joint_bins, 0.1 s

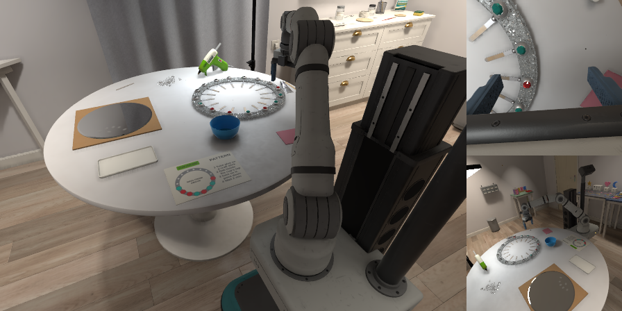R joints 119 38 62 0 80 40, -253 -565 136, 0 0 -100, -36 93 0, 110. Torso joints 270. Base. Camera 376 273 557, -33 -72 -62, -90 43 -2

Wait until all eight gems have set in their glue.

done
